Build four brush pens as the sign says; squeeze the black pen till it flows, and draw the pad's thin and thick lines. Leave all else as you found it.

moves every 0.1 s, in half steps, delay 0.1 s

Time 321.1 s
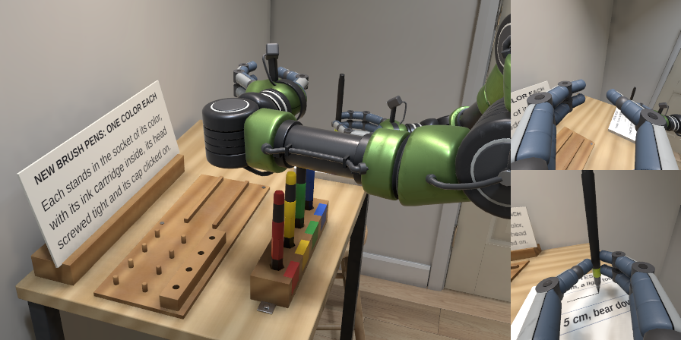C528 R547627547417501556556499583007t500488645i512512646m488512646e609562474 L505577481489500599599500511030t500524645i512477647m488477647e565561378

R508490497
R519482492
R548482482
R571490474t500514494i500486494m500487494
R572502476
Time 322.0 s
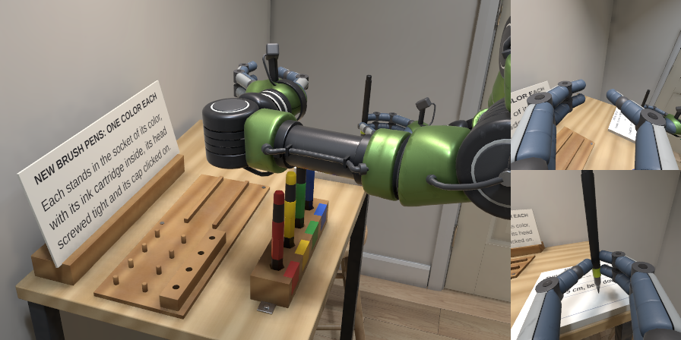C528 R561627542417501556556499583007t500488645i512512646m488512646e608562470 L505577481489500599599500511030t500524645i512477647m488477647e565561378

R502504498
R501500492
R497500486
R494500477
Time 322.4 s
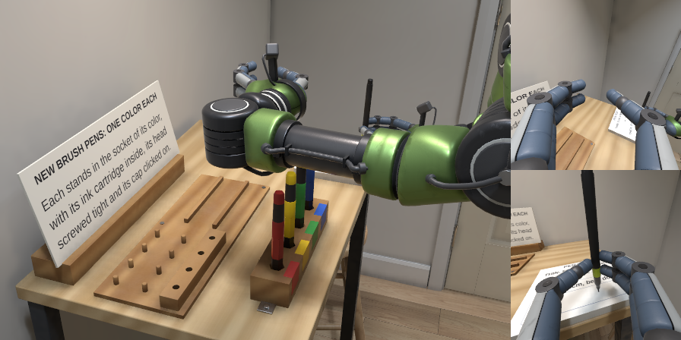C528 R561628542417501556556499583007t500488645i512512646m488512646e608562470 L505577481489500599599500511030t500524645i512477647m488477647e565561378

R491500469
R489498465
R489498463
R489498463
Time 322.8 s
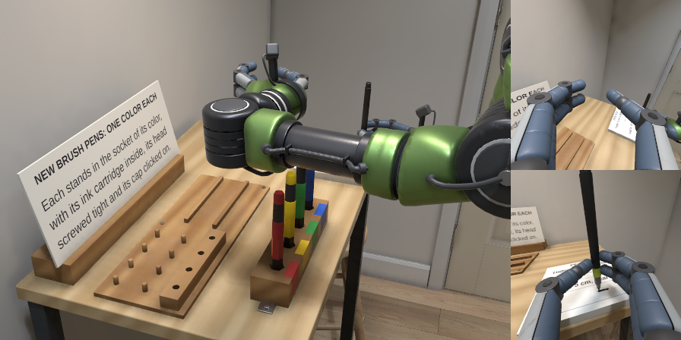C528 R559628537417501556556499583007t500488645i512512646m488512646e607561465 L505577481489500599599500511030t500524645i512477647m488477647e565561378

R491500463
R491498467
R493500471
hold
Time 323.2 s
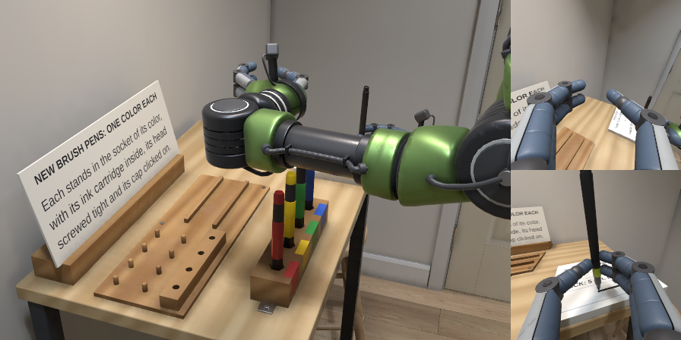C528 R557628531417501556556499583007t500488645i512512646m488512646e607560460 L505577481489500599599500511030t500524645i512477647m488477647e565561378

R499498492
R502490498
R500482500
R495472512
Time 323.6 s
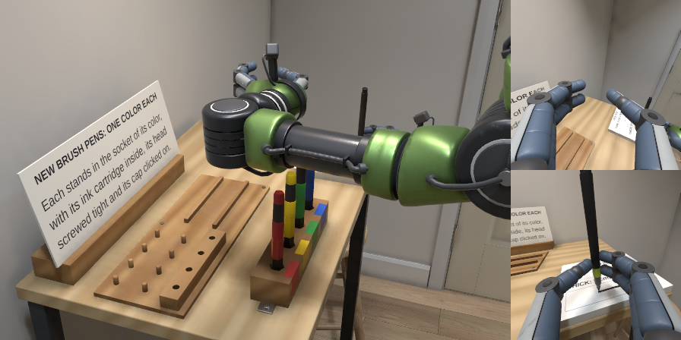C528 R556627529417501556556499583007t500488645i512512646m488512646e607560458 L505577481489500599599500511030t500524645i512477647m488477647e565561378

R486462527
R478456542
R473456550
R476464544
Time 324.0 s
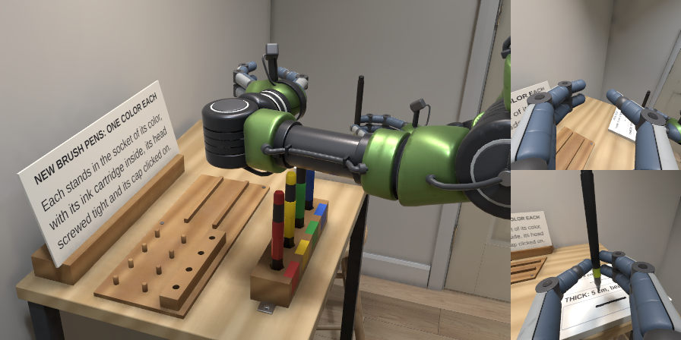C528 R553621534417501556556499583007t500488645i512512646m488512646e609560457 L505577481489500599599500511030t500524645i512477647m488477647e565561378

R483474533
R493486515
hold
hold
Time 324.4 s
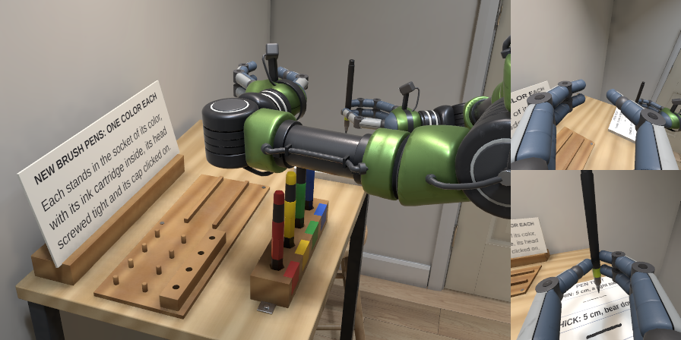C528 R550617540417501556556499583007t500488645i512512646m488512646e610560458 L505577481489500599599500511030t500524645i512477647m488477647e565561378

R502498498
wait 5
R502500500
hold
hold
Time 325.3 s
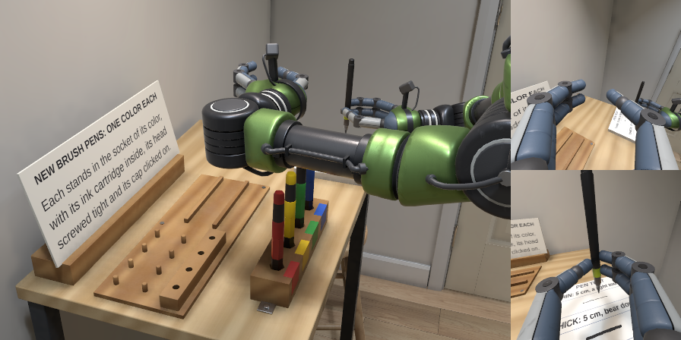C528 R550617540417501556556499583007t500488645i512512646m488512646e610560458 L505577481489500599599500511030t500524645i512477647m488477647e565561378

hold
R486496499496502500500t500511496i500488495m500489495
R464492499492504497500t500509497i500490496m500490496
R430486500484510495500t500508497i500491496m500491496
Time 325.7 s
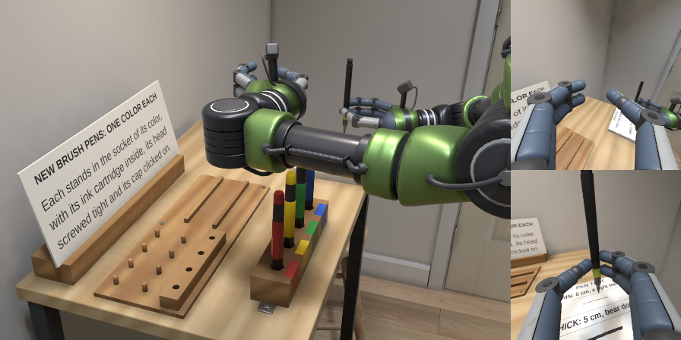C528 R547617540418503557557500582008t500487645i512512646m488512646e611560458 L505577481489500599599500511030t500524645i512477647m488477647e565561378

R402482499477516492500t500507498i500492497m500492497
R388482498467522489500m500493497
R390488498457528486500t500507498i500493497
R408498496449532485500t500507498m500494498
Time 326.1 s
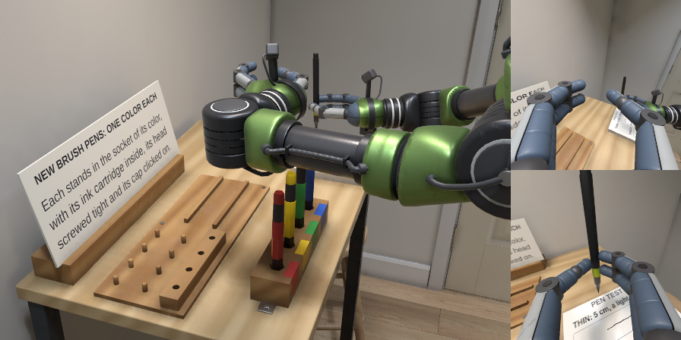C528 R529615541426520564567511574009t500486646i512512646m488512646e622559458 L505577480489500599599500511030t500524645i512477647m488477647e565561378

R428504498445534483500i500494498
R448508497445534483500
R458508498449532483500
R466508499455530486500
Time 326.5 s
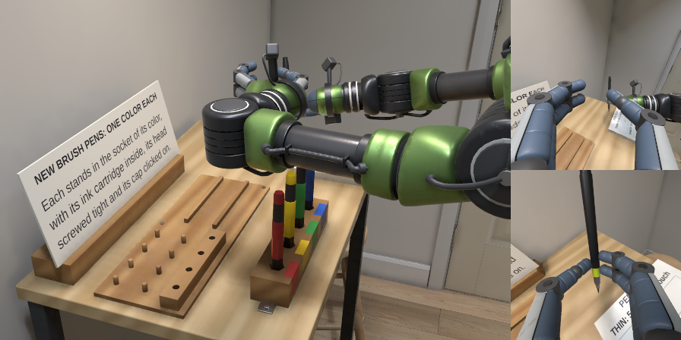C528 R518617541444549567582524552009t500486646i512512646m488512646e626559464 L505577481489500599599500511030t500524645i512477647m488477647e565561378

R470508499461526488500m500495498
R472508499465524491500
R474508500465524489500
R474508502463524489500
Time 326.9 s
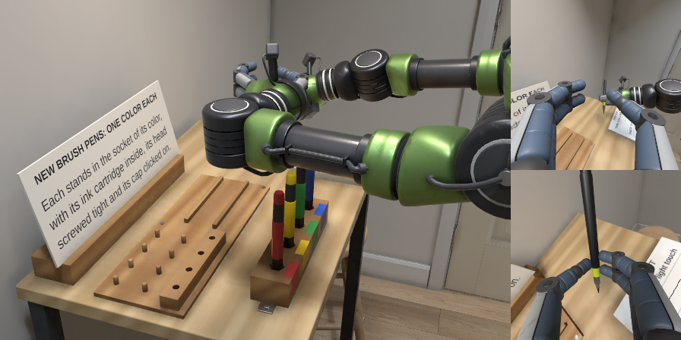C528 R513619541456566562590527535009t500486646i512512646m488512646e623560468 L505577481489500599599500511030t500524645i512477647m488477647e565561378

R474508502461524488500
R472512503459526486500
R468516503453530484500
R463520505447536481500
